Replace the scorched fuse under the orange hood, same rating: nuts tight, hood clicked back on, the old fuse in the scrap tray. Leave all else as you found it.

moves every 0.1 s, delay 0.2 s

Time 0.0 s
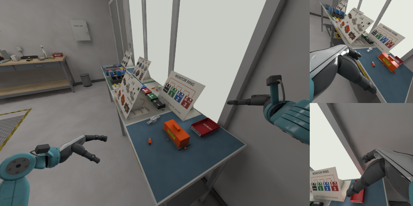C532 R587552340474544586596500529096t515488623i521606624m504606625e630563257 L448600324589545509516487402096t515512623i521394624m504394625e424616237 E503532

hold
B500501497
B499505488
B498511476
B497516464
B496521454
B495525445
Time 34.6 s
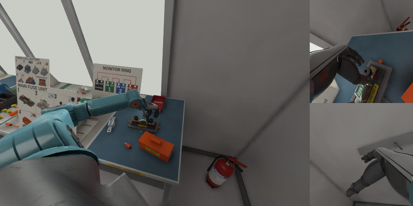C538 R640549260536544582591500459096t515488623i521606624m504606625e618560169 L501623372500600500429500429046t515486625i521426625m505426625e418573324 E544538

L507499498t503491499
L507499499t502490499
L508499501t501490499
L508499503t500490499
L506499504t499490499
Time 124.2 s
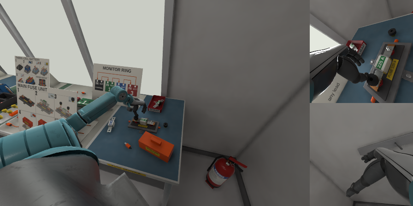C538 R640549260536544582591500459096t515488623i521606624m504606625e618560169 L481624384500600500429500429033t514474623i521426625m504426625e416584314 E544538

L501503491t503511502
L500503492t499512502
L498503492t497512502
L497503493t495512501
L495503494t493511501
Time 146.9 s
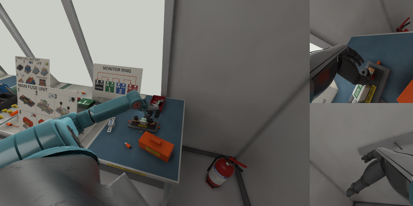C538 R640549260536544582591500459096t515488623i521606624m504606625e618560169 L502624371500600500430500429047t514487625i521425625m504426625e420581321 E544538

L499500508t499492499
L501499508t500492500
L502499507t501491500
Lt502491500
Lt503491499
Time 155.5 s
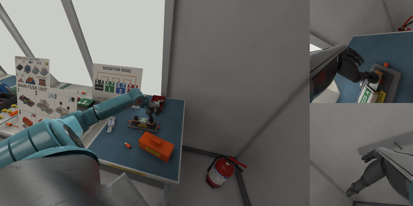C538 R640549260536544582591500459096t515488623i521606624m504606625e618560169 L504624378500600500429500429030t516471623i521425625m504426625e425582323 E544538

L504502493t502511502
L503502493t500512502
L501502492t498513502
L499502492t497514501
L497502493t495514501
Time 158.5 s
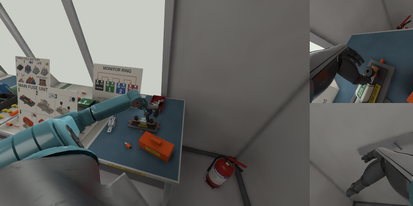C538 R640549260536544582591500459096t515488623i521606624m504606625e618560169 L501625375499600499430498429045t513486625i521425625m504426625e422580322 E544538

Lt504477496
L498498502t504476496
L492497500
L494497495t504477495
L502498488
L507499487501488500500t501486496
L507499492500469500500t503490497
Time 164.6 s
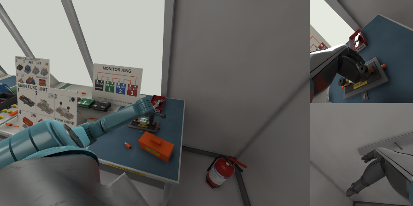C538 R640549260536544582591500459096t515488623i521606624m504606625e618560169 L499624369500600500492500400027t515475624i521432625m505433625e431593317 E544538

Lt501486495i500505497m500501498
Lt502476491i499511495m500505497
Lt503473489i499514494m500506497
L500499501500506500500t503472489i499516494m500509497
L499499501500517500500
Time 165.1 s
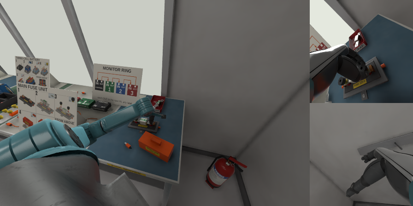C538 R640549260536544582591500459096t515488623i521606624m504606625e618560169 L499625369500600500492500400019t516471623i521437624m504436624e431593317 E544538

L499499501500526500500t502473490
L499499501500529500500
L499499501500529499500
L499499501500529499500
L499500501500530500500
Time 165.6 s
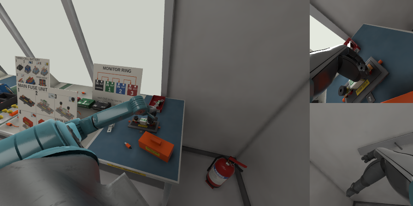C538 R640549260536544582591500459096t515488623i521606624m504606625e618560169 L499625369499600500461500408018t517470624i520438624m504437624e423587318 E544538

L500500501500530500500
L500499501500523499500t499473490i500517494
L500499501500511499500
hold
hold
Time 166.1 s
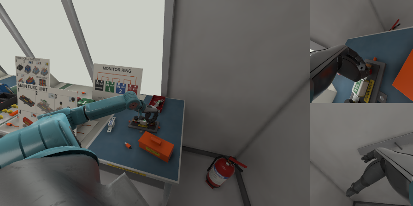C538 R640549260536544582591500459096t515488623i521606624m504606625e618560169 L499625369500600500421500439017t518470624i521437624m504438624e416575321 E544538

L500499501501501500500t498480493i499513496m500506498
Lt499493498i500504499m500502499
L500500501500501500500t500501500i500499500m500499500
L500500501500501500500t500501500i500499500
L500500501500501500500t500501500i500498500m500498500
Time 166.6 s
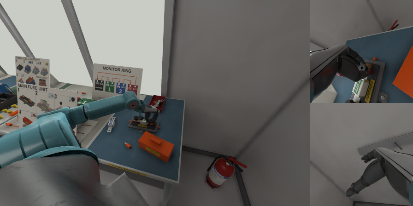C538 R640549260536544582591500459096t515488623i521606624m504606625e618560169 L499625369500600500420500440018t518470624i521437625m504437624e415575321 E544538

L500500501500501500500t499501500i500498500m500497500
L500500500500501500500t498505500i500494500m500494500
L500500500500498500500t497509500i500492501m500491501
L500499500500484500500t496510500
L501499500500469500500t498505500i500496500
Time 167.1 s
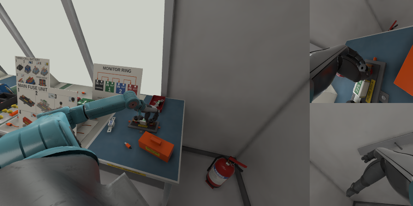C538 R640549260536544582591500459096t515488623i521606624m504606625e618560169 L499625369500600500419500441028t518475624i522432625m504432624e415574321 E544538

L501499500500462500500t499501500m500498500
L500499500500461500500i500499500
L500500500500461500500t500499500
L501502500501464500500
L501501500501477501500
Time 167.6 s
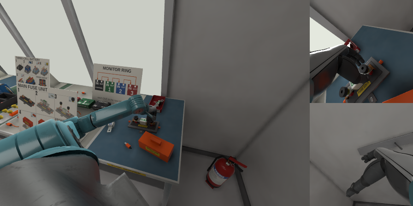C538 R640549260536544582591500459096t515488623i521606624m504606625e618560169 L499624369500600500458500409040t516482624i522427625m504426625e422585318 E544538

L500501500500491501500
hold
hold
L501500499500500500500
hold
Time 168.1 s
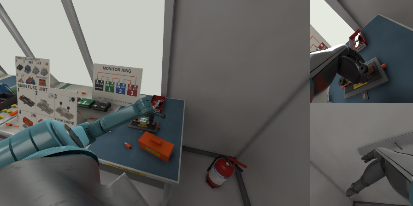C538 R640549260536544582591500459096t515488623i521606624m504606625e618560169 L499624369500600500491500400040t516481624i522426625m504426625e430592317 E544538

L500500500
Lt499495500i500506500m500505500
Lt499489500i500512500m500511500
Lt500488500i500513500m500512500
Lt500489500i500506500m500507500
Lt500502500i500504500m500505500
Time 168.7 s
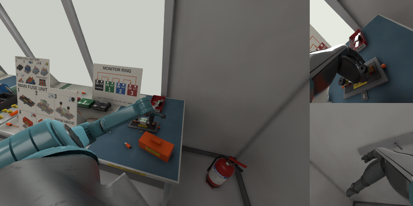C538 R640549260536544582591500459096t515488623i521606624m504606625e618560169 L499624369500600500492500400031t515477624i522431626m504430625e430592317 E544538

Lt501490497i499508497m500502499
Lt502479492i499516494m501506497
Lt502475492m501506497
L500500500500506500500t502479493i499513495
L500500500500517500500t501477492i498515494m500507497
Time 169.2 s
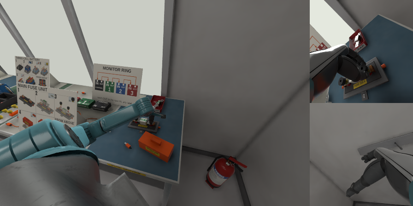C538 R640549260536544582591500459096t515488623i521606624m504606625e618560169 L499625369500600500492500400019t515473624i521439625m504438625e430592317 E544538

L499500500500526500500t502474491i498517494m500508497
L499500500500529500500t501471489i499520492
L499500500500529500500t500470489i499521492m501508497
L500500500500529500500
L500500500499530500500t497471488
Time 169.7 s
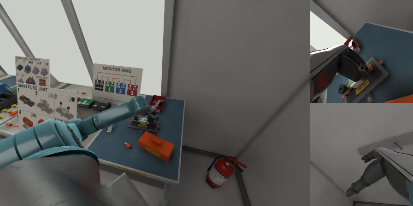C538 R640549260536544582591500459096t515488623i521606624m504606625e618560169 L499625369500600500466500406018t518471624i521438625m504439625e423586318 E544538

L500500500499530500500
L500500500500523499500t494472489i500523491
L500500500500512499500
Lt490472489
hold
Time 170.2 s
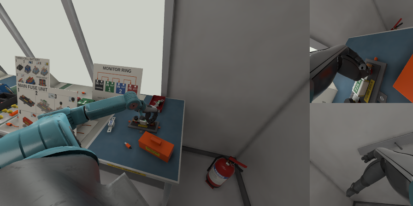C538 R640549260536544582591500459096t515488623i521606624m504606625e618560169 L499625369500600500422500437016t523470624i520437626m504440624e415575321 E544538

Lt488473489i500522491m500505497
Lt495481493i500517494m500504498
Lt497493498i499506498m500501499
Lt501500500i499499500m501500500
Lt500501500i499498500m501499500
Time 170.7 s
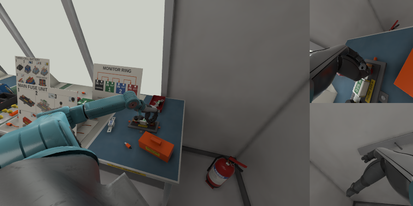C538 R640549260536544582591500459096t515488623i521606624m504606625e618560169 L499625369500600500421500439017t522471624i523437626m504440624e415574322 E544538

L500500499500502500500t500501500i500498500m500498500
Lt499502500i499498500m500497500
L500498499t498505500i499494500m500493500
L500490500t494511500i500489499m500486500
L500480499500499500500t494514500i500486499m500480500
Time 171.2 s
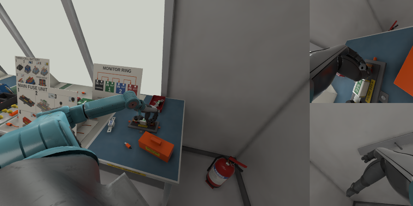C538 R640549260536544582591500459096t515488623i521606624m504606625e618560169 L499625369500600500420500441022t524473624i521434626m504438624e415574322 E544538

L500470494498497497500t494517500i501484499m500481500
L499465487494494494500t496518500i501483500m500483500
L498468475489491489500t498518500i500483500m500484500
L497476465485488484500t499518500i500486501m500483501
L496488460483486481500i500487499m500487500
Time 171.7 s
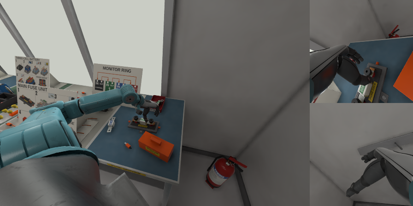C538 R640549260536544582591500459096t515488623i521606624m504606625e618560169 L499615367503600498421501438058t517489624i521417625m504416625e412568322 E544538

L495497458482485480500i500493499m500492500
L495503458482486480500t500502499
L496506461484487482500
L497511470488490486500
L498515480492493491500
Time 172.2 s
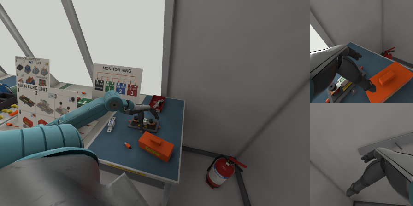C538 R640549260536544582591500459096t515488623i521606624m504606625e618560169 L499606347536590476439503421096t516509624i521398626m504396625e404582300 E544538

L499511490495497496500
L500505497
hold
L500500501500500500500
hold
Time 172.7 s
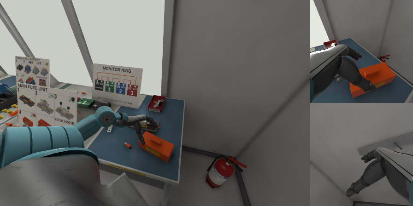C538 R640549260536544582591500459096t515488623i521606624m504606625e618560169 L498611335556577468450500413096t515510623i521398626m504396625e404589284 E544538

L502504499t500494501i500502500m500505500
L505511497
L508518496m500505500
L510523494500501500500
L510524494
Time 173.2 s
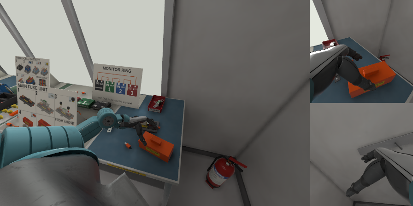C538 R640549260536544582591500459096t515488623i521606624m504606625e618560169 L499613335556577468450500413090t516506624i521403627m504399625e404590284 E544538

L509520495i500495498
L508517496t500496501i500494498m500502500
L507515496t499500500i500496498m500501500
L505511497t500501500i501495498
L503505498
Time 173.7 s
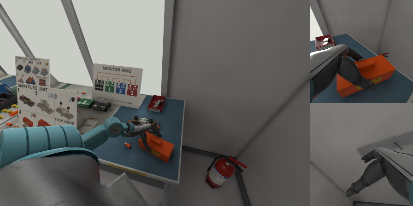C538 R640549260536544582591500459096t515488623i521606624m504606625e618560169 L504625332555577467450500414085t516503625i521404627m504402625e408594282 E544538

Lt500501500
Li500495498
hold
Lt500497500m500503500
Lt500492500i500501498m500509500
Lt500488500i500504498m500512500
Lt500489500m500512500
Lt500490500i500508499m500505500
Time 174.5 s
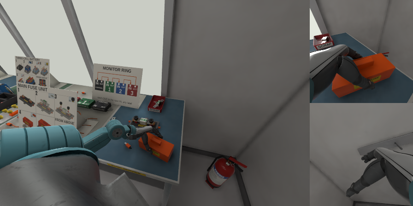C538 R640549260536544582591500459096t515488623i521606624m504606625e618560169 L505627331555577468450500414083t515502625i521403627m504405625e409595281 E544538

Lt500502500i500511500m500499500
Lt500487500i500509501m500505500
Lt501471497i500514500m500511498
L500498500t503457492i500521499m500514498
L500491500t503460492i499522498
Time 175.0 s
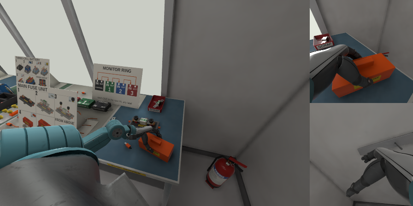C538 R640549260536544582591500459096t515488623i521606624m504606625e618560169 L505627331555577468450500414067t515495625i521414625m504413625e409595281 E544538

L500481500t503459491i499525497m500517497
L500470501t503460491
L498465504500499500500
L491473518500497500500m501517497
L484485533500494499500
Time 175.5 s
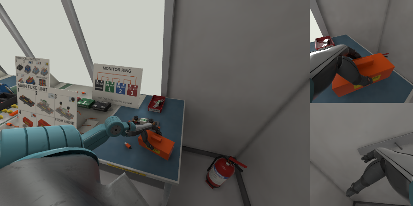C538 R640549260536544582591500459096t515488623i521606624m504606625e618560169 L505622331555577468450500414063t515491625i520413626m504413625e408594283 E544538

L480493542500492499500
L480495544500492500500t502462491i500524497
L480495544500491500500
L479495544500491500500t502463492i500523497m501516497
L479495543500492500500
